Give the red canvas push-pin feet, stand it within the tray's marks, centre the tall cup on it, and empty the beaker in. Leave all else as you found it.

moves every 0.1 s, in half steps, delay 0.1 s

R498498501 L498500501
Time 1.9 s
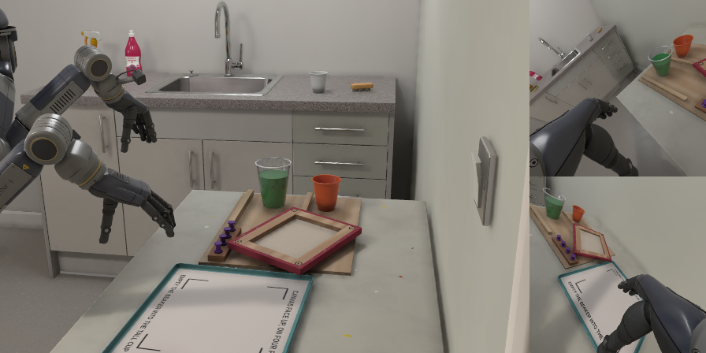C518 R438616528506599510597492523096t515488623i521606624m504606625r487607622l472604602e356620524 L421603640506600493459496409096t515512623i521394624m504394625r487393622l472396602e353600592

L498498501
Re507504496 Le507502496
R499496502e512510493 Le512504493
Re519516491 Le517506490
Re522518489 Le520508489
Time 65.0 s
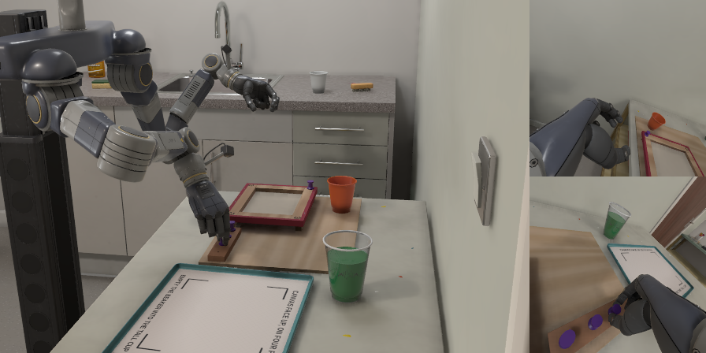C518 R473650598514599507545500411002t515534624i516558626m507543574r490540566l479539560e433583547 L498603733520556419403501477042t515482624i524425626m506425625r490460566l479461559e420635743

Rt501512497i502489496r500500497
Rm500500497l501500497
R498496499m500500497r500500497
R498492499m500500497r500500497l501500497
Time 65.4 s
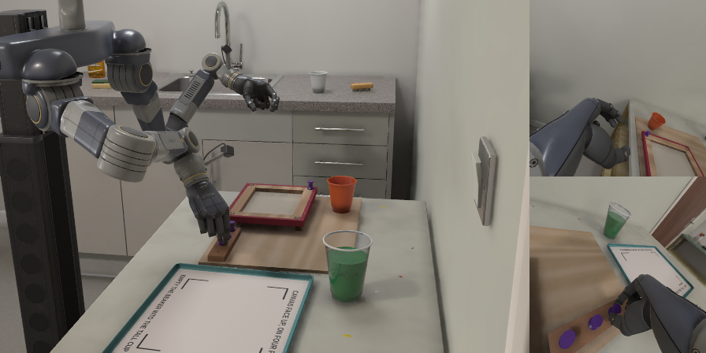C518 R473650598514599507545500411000t515535624i516558625m507543571r490540563l479539557e433583547 L498603733519556419403501477042t515482624i524425626m506425625r490460566l479461559e420635743

R498482499m500500497
R499468502m500500497r500500497l500500498
R498456506m500500497l500500498
R500446508m500500497r500501497l500500498e509474505
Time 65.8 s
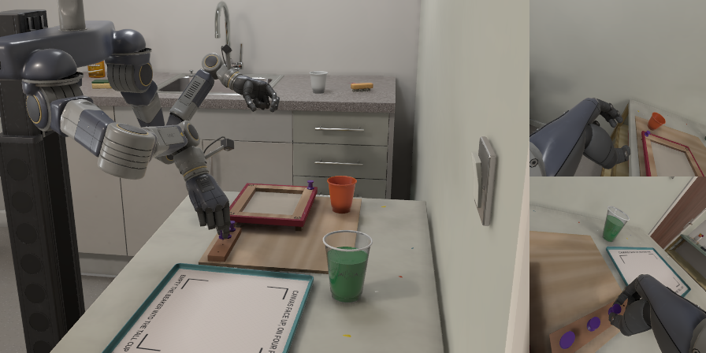C518 R473645598514599507545500411000t515535624i516558625m507544567r491540560l479539554e433582546 L498603733519556419403501477042t515482624i524425626m506425625r490460566l479461559e420635743

R501446519500496500500e521458516
R504458538500490500500m500501497r499501498l500501498e533450525
R508474562500484500500e544470543
R513488582500478500500e551488555
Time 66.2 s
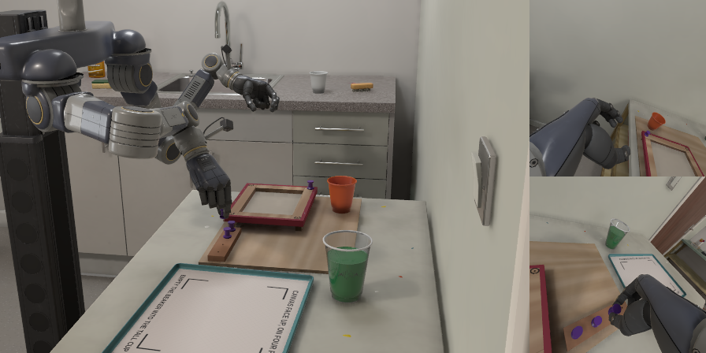C518 R475634607513599507551500414001t515535624i516558625m507544563r490541557l479540552e440573552 L498603733520556419403501477042t515482624i524425626m506425625r490460566l479461559e420635743

R514496593500472500500m500501499r500502499l500501499e551498564
R515498597500470500500e548502569
R515498597500472500500e543502570
R515500597502472501500e537504572
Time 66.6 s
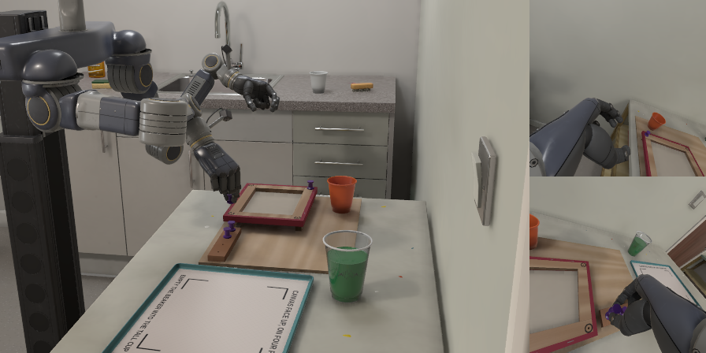C518 R478634629511599509568500427001t515535624i516558625m507545562r490542556l478541551e451572567 L499603733519556419403501477042t515482624i524425626m506425625r490460566l479461559e420635743

R515500597502472499500e531500568
R513500597501472498500
R514498595500470500500
R514498595502470501500e517498567
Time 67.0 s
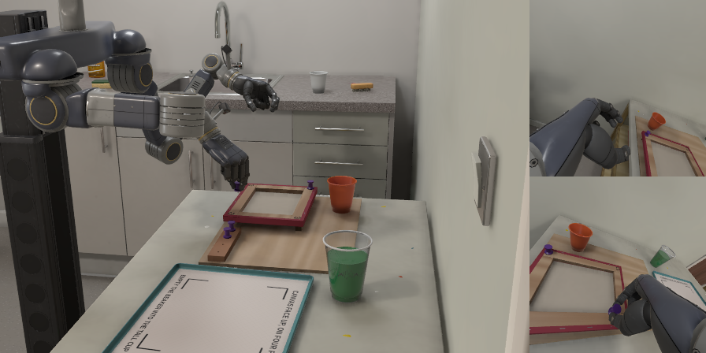C518 R481634648509599511581500441001t515535624i516558625m507545562r490543556l478541551e456573580 L499603733520556419403500477042t515482624i524425626m506425625r490460566l479461559e420635743

R514500595502472499500e514496564
R514500593502474499500e510506563
R513504584501478498500e506522555
R509512567501484498500e503520551
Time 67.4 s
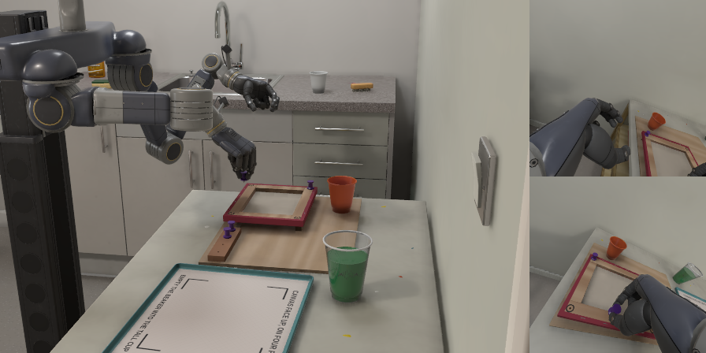C518 R485634669506599513591500459001t515535624i516558625m507545562r490543556l478541551e459573594 L499603733519556419403501477042t515482624i524425626m506425625r490460566l479461559e420635743

R505520549500490500500
R505524535
R503520521
R499512510502500499500
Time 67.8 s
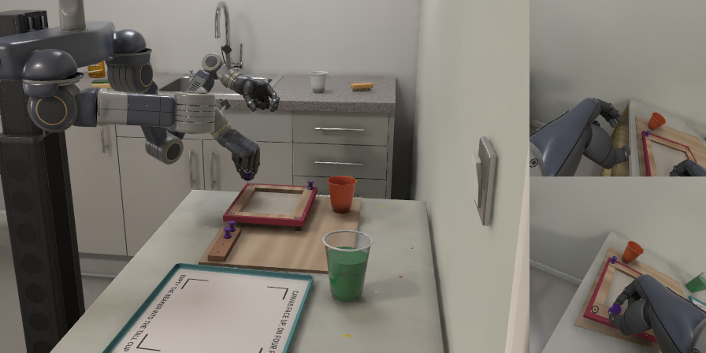C518 R487640680505599513594500465001t515535624i516558625m507545562r490543556l478541551e459578605 L499603733519556419403500477042t515482624i524425626m506425625r490460566l479461559e420635743

R499506504
hold
hold
hold
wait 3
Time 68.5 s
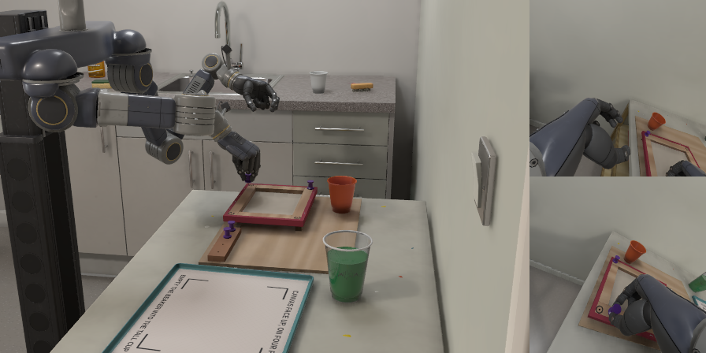C518 R487640681505599514594500465001t515535624i516558625m507545562r490543556l478541551e459578606 L499603733519556419403501477042t515482624i524425626m506425625r490460566l479461559e420635743

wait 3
R500498508501500498500
R503500519
R505504526499500496500t502510497l500501500
R506506524
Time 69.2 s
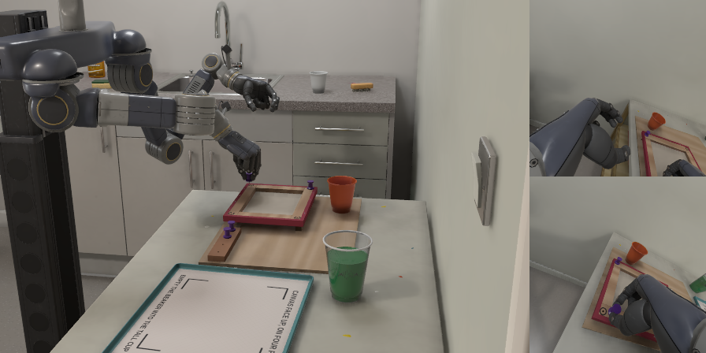C518 R488641684507599514594499465001t515535624i516558625m507545562r490543556l478541551e459579608 L498603733519556419403501477042t515482624i524425626m506425625r490460566l479461559e420635743

R503508513
R499508502
R497508497e500498500
R497508497
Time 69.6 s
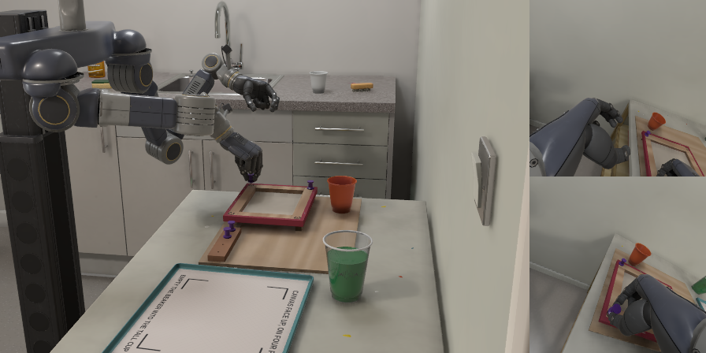C518 R489643687508599514594498465001t516535624i516558625m507545562r490543556l478542551e458580612 L499603733519556419403501477042t515482624i524425626m506425625r490460566l479461559e420635743

R498508499
R498508499
hold
R497506497
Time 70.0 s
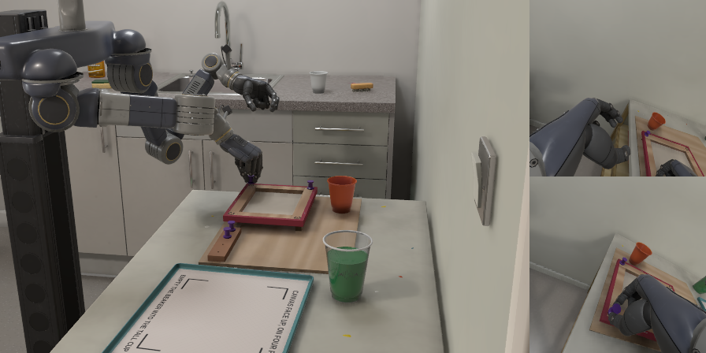C518 R489644687508599514594497465001t516535624i516557625m507545562r490543556l478542551e458580612 L498603733520556419403501477042t515482624i524425626m506425625r490460566l479461559e420635743

hold
hold
R497508497t502514495i502486495m500499501
R497512497t503525490i504476489m500499502r500500501l501499501
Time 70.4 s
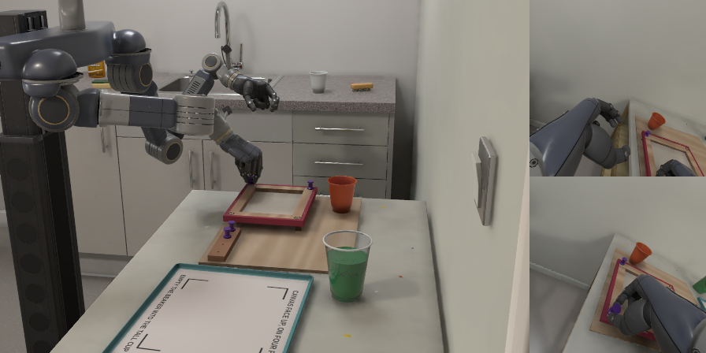C518 R489644687508599514594497465001t516535624i516557625m507545562r490543556l478542551e458580612 L498603733520556419403501477042t515482624i524425626m506425625r490460566l479461559e420635743

R497516497t504533484i506468482m500500501
R497520497t504533483i507467481
R497522495m500500499r499501499l500501500
R497524495
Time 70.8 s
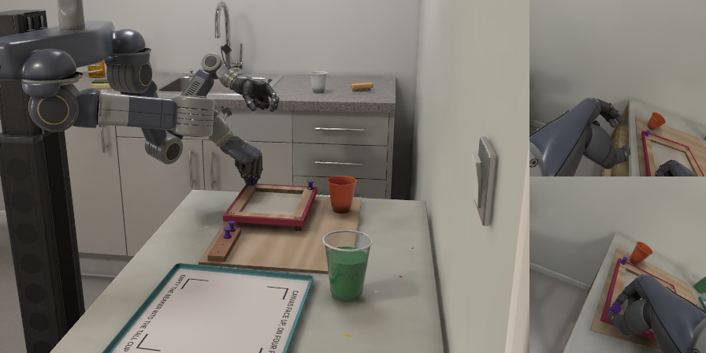C518 R489646687508599514594497465000t516537623i516557625m507545564r490543557l478541552e458581612 L498603733520556419403501477042t515482624i524425626m506425625r490460566l479461559e420635743

Rt504533483
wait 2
R497514497t501518494i503482493
R497510497t501500500i500499500
R497504497t500499500i500501500
R497498497t500498500i500503500
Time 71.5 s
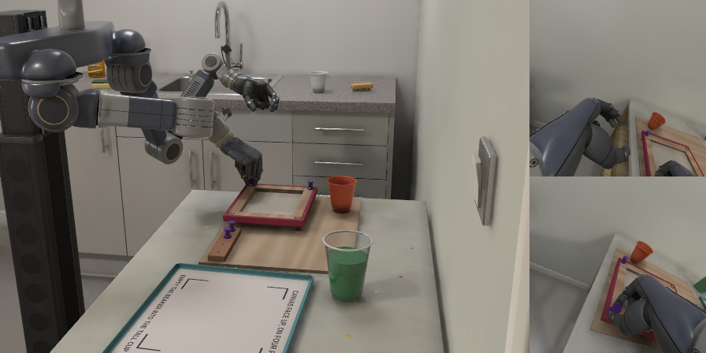C518 R489646687508599514594497465000t516536624i516558625m507545563r489543556l478542551e458581612 L498603733520556419403501477042t515482624i524425626m506425625r490460566l479461559e420635743

R497496497t500497500i500503500
R499496498t499492500i499508500m500500502r500499502l500499501
R498490499t499489500i499510500m500497504r500498506l501497503
R496482499t499492500i499507500m499499507r500499504l500499503
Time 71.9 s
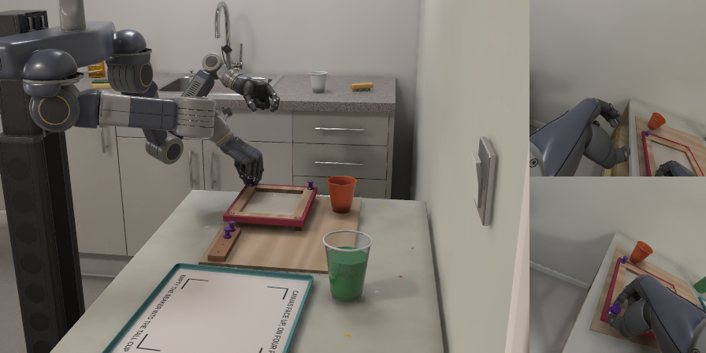C518 R489645687508599514594498465007t516532624i516562625m507545563r489543556l478542552e458581612 L499603733519556419403500477042t515482624i524425626m506425625r490460566l479461559e420635743

R494474500m499500504r501497504l501499506e502482501
R489470501m500501505r501498504l501499504e502480501
R479476507m500500505r500499505l501499504e500486506
R473486509m500500505
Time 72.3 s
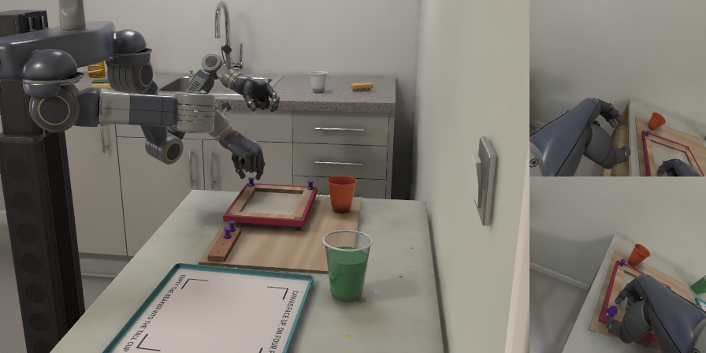C518 R487640687508599514594497465017t515524624i515569625m506543570r490540563l479539558e459578612 L499603733519556419403501477042t515482624i524425626m506425625r490460566l479461559e420635743

R475500508m500500502
R484512504m500501501l500500501
R494518500
R499520498
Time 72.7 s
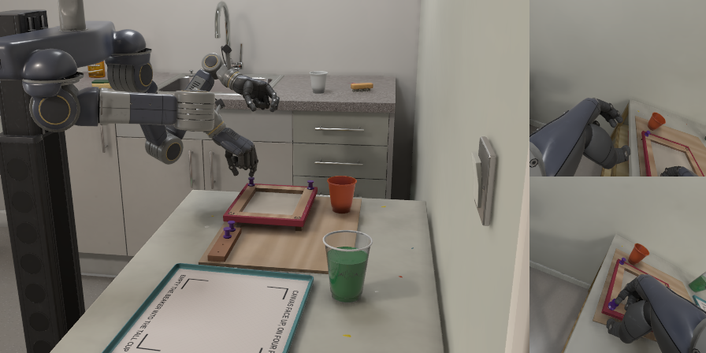C518 R484640689508599514594497465018t515524624i515569625m506543574r490540566l479539559e458579614 L498603733520556419403501477042t515482624i524425626m506425625r490460566l479461559e420635743

R497522497
R496522499i500502501
R496522499
Ri500503501
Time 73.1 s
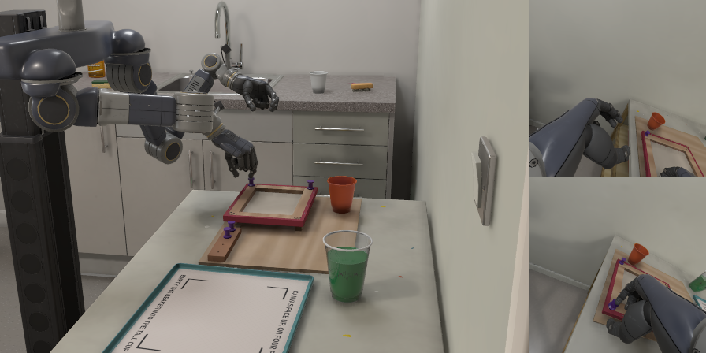C518 R484641689510599514594495465017t515524624i515567625m506544574r490540566l478539560e458579614 L498602733520556419403501477042t515482624i524425626m506425625r490460566l479461559e420635743

hold
hold
R494514498i500504502
R494502498i500505502
R499482498501500502500
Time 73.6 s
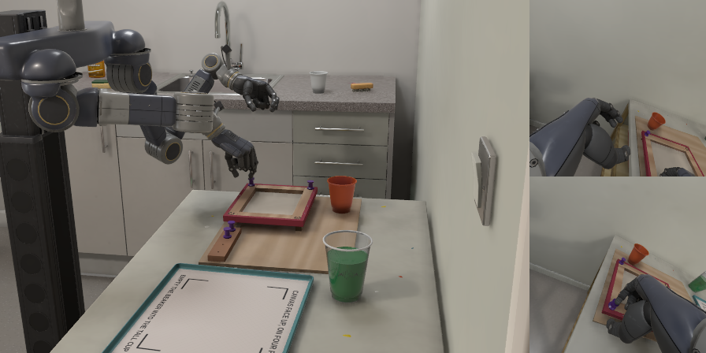C518 R484640689510599513594496465017t515524624i515568625m506544574r490540566l478539560e458579614 L498603733519556419403501477042t515482624i524425626m506425625r490460566l479461559e420635743

R506464491504504501500e504478486
R522458479511510497500i500499500
R534470466519516491500i500498499
R550486453525524486500
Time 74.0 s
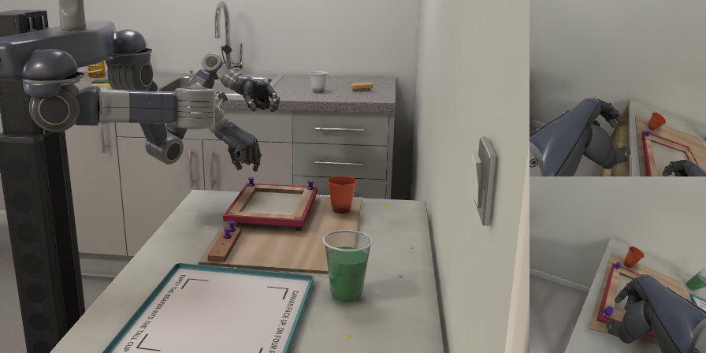C518 R487634686512598518592496460019t515524624i515571626m506544574r490540566l478539560e459576611 L499603733520556419403501477042t515482624i524425626m506425625r490460566l479461559e420635743

R560496448527528484500i500499499e500514446
R563500444527528484500e498516448
R560504446527528484500e495520449
R554510452526526486500e493524457
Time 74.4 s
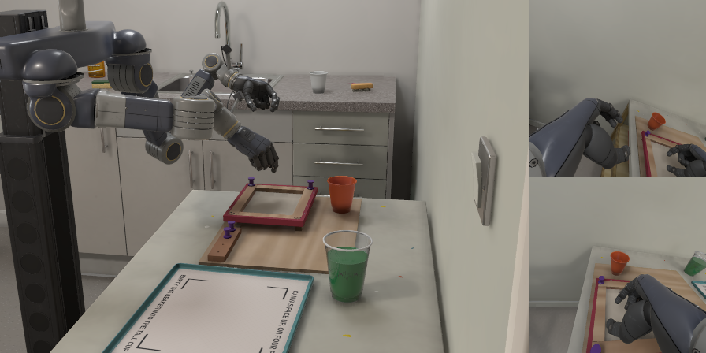C518 R503633674530589535579497439018t515524624i515570625m506544574r490540566l478539560e459580596 L499603733519556419403500477042t515482624i524425626m506425625r490460566l479461559e420635743

R544518460522522487500e492524467
R528534474513514491500
R511548489505506495500
R502554501
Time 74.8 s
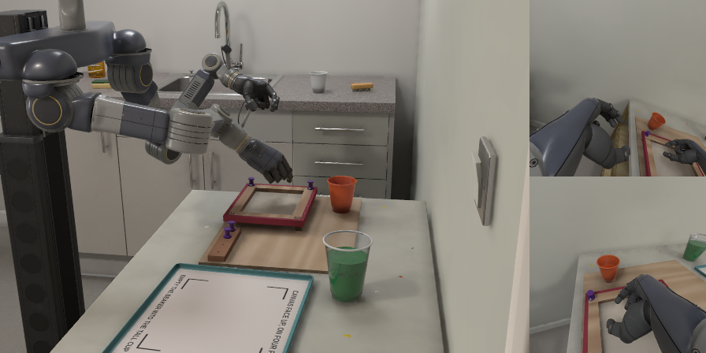C518 R511640669540582541572500430018t515524624i515570625m506544574r490540566l478539560e457586592 L498603733520556419403501477042t515482624i524425626m506425625r490460566l479461559e420635743

R500550506e497524518
R500532515
R503516521
R503504526
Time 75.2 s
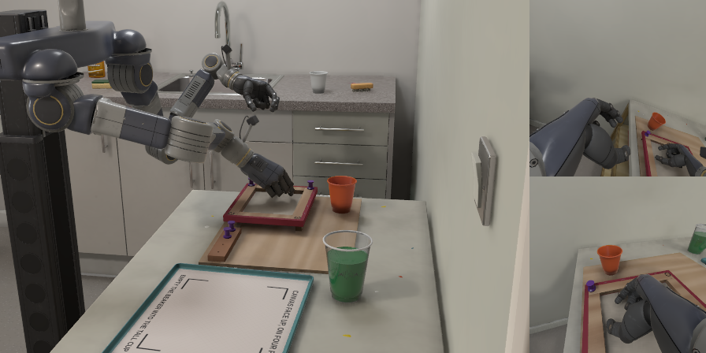C518 R511648671540582541572500430018t515524624i515570625m506544574r490540566l478539560e457590594 L499603733520556419403501477042t515482624i524425626m506425625r490460566l479461559e420635743

R505498528500502500500
R504498530t501500501
R504498530e501496533
R504498530e501494533
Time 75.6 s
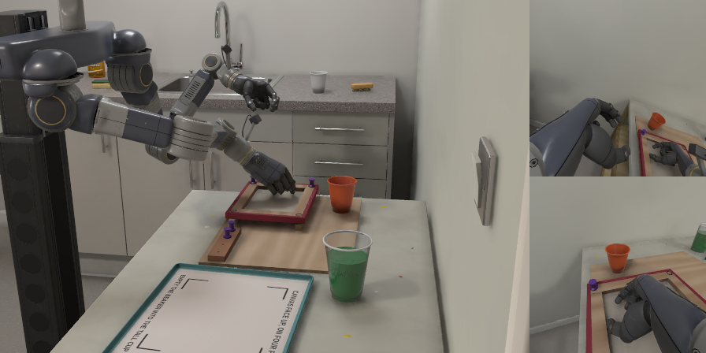C518 R513648678540582540571500430017t515524624i515570625m506544574r490540566l478539560e457591601 L499603733519556419403501477042t515482624i524425626m506425625r490460566l479461559e420635743

R505496528
R503494521
R499490510
R496478491
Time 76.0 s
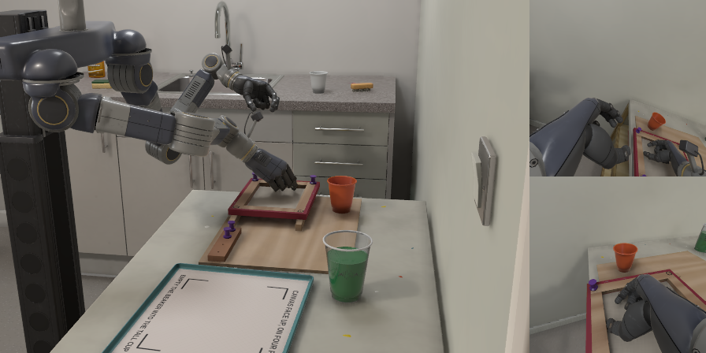C518 R514648683540582540571500430017t515525625i515570625m506544574r490540566l478539560e457590608 L499603733519556419403500477042t515482624i524425626m506425625r490460566l479461559e420635743

R492462475
R488446461e507472458
R482438452499500502500e507464452
R474454441497502505500e502474447
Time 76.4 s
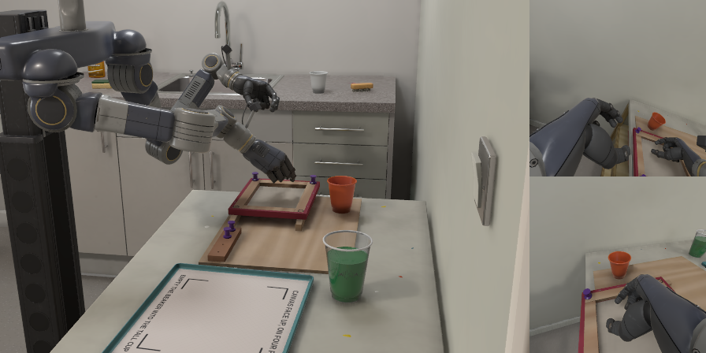C518 R512638677540582540571500430017t515524625i515570625m506544574r490540566l478539560e458587602 L499603733519556419403501477042t515482624i524425626m506425625r490460566l479461559e420635743

R466474433494504509500e498482448
R460488427491506510500e494490447
R456496424491508510500e490494444
R456500424491508510500e488498445
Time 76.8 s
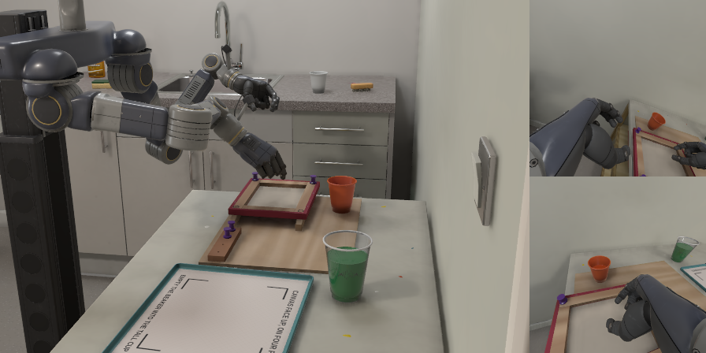C518 R505633662536587535568501427017t515524625i515570625m506544574r490540566l478539560e457582590 L499603733519556419403501477042t515482624i524425626m506425625r490460566l479461559e420635743

R456500424491506512500e486492444
R454500423491506512500e484492446
R454500423491508512500e481494447
R456500424491508512500e479492447
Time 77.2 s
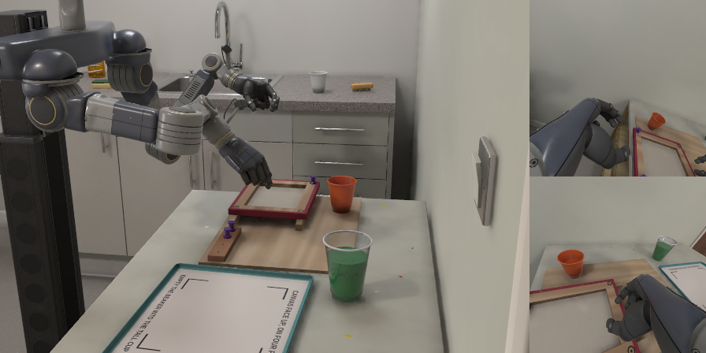C518 R494633643530592526564501423017t515524625i515570625m506544574r490540566l478539560e453580574 L498603733519556419403501477042t515482624i524425626m506425625r490460566l479461559e420635743

R457502422491506512500e476490450
R456502424491506512500
R456502424491508512500
R456504424491508510500e467496452
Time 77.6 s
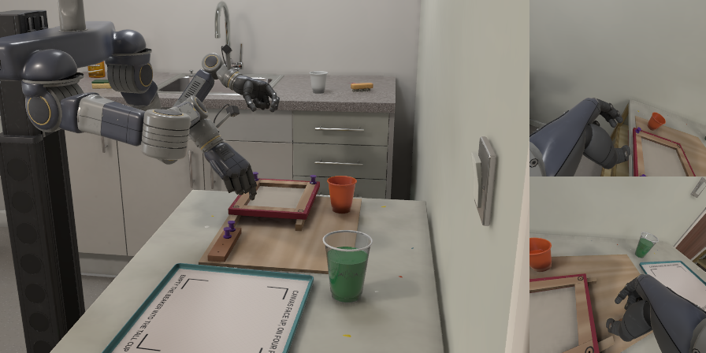C518 R485634628523595519560501420017t515524625i515570625m506544574r490540566l478539560e449579565 L499603733519556419403501477042t515482624i524425626m506425625r490460566l479461559e420635743

R456506424491506510500e464490451
R459508429491506510500e464488455
R465514437491506510500
R477520456494504507500
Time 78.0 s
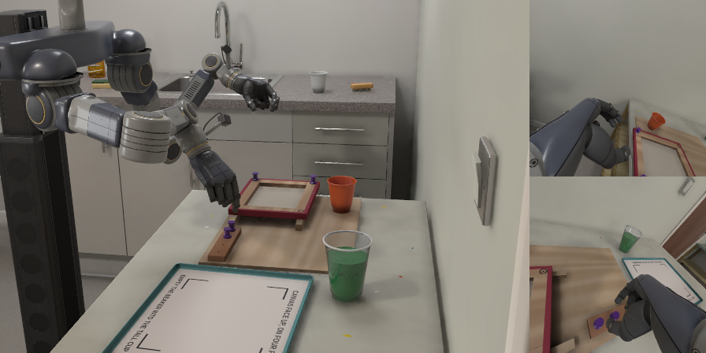C518 R475636610516598511556500417017t515524625i515570625m506544574r490540566l478539560e439577552 L498603733519556419403501477042t515482624i524425626m506425625r490460566l479461559e420635743

R487524478497502505500
R496520493
R501512498
hold
